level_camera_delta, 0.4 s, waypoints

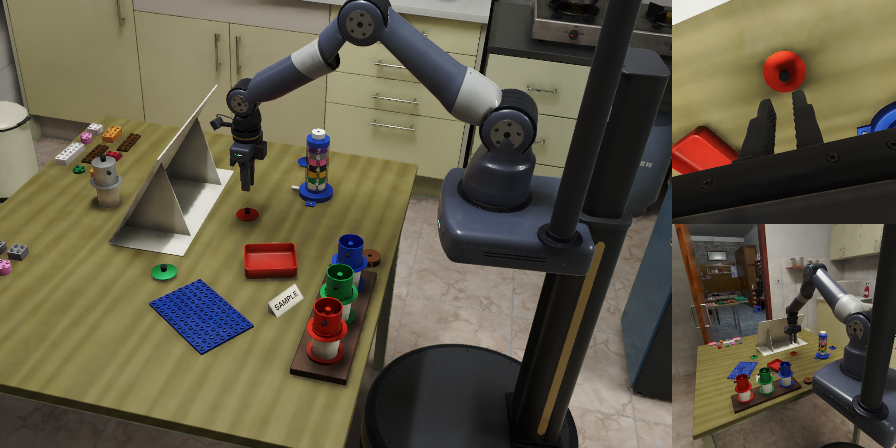R -162 935 1517, 1 100 -1, 22 0 98, 19. Base. Camera 1813, 3 57 82, 100 -5 0

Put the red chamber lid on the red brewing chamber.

R497537502500499501500 B500500500
